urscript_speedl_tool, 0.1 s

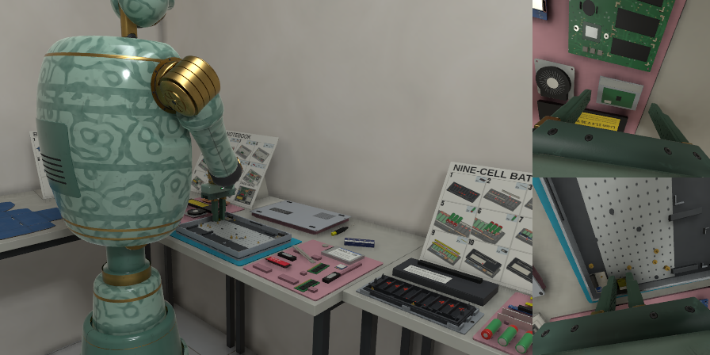R -159 479 1473, 1 100 -2, -71 -1 -70, 18. L -344 455 1649, 0 100 0, -71 0 70, 101. Base. Camera 506, 0 22 97, 100 -1 0

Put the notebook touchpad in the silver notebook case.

speedl(in_tool([-0.001, 0.001, -0.095, 0.00, 0.00, 0.00]), a=5) # right
rq_move(222) # right
speedl(in_tool([0.011, -0.010, 0.055, 0.07, -0.06, 0.00]), a=5) # left
rq_move(39) # left
set_base([0.000, 0.000, 0.00])
